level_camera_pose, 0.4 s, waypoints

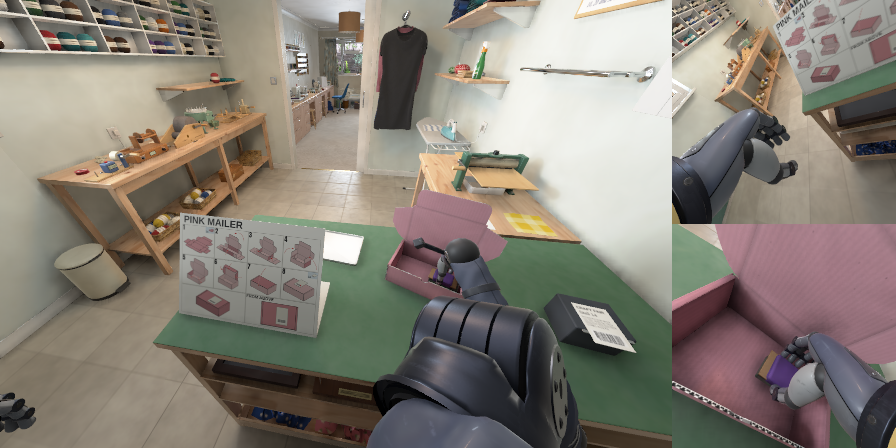R 343 570 494, 0 100 0, 50 0 87, 47, tips 16 22 124, 21 85 125, 4 84 125, -12 83 122, -27 83 109. L -458 432 69, -3 99 13, 24 14 -96, 33, tips 15 -23 125, 21 -71 125, 4 -71 125, -13 -71 121, -27 -74 109. Base. Head -48 36. Camera 613, 0 59 81, 100 0 0
R586643373500600500550500587047t500500500i500500500m500500500r500500500l500500500 L385608267497599513524514404033t500500500i500500500m500500500r500500500l500500500 B500500500 E500500

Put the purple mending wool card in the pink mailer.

R586650373500600500550500587031t502535487i499478498m501492498r500494499l500501500 L385608267496599513523514404033i500501500r500502500l500501500
